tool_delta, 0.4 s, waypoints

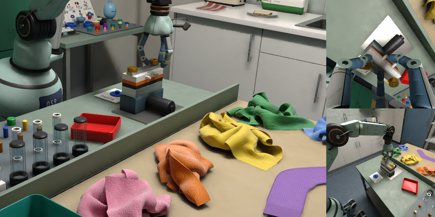R 7 408 1479, 1 100 -1, -35 -1 -94, 45, tips 0 -31 146, 26 15 147, -27 15 146. Base. Camera 570, 2 36 93, 100 -6 0

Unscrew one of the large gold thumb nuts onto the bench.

R479488500500500500504t500494502i500500499m500500500 B500500500
